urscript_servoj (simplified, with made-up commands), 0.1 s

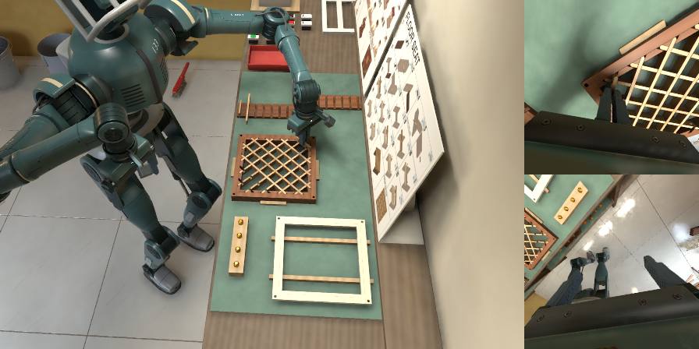R joints 128 66 -98 113 -65 108 -130, 360 -298 1188, 0 0 -100, 0 -100 0, 110. L joints 76 47 -86 90 -99 84 28, 500 252 910, 0 0 -100, -27 -96 1, 5. Torso joints 431. Base. Camera 972 -673 2057, -35 51 -79, 84 55 -2
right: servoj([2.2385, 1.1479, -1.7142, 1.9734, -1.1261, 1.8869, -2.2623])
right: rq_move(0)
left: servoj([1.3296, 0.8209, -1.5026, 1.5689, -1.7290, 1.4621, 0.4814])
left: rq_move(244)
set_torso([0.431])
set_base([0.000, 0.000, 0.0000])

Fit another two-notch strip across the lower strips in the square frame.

left: servoj([1.3277, 0.8201, -1.5032, 1.5676, -1.7304, 1.4600, 0.4812])
left: rq_move(255)
set_base([0.000, 0.000, 0.0003])
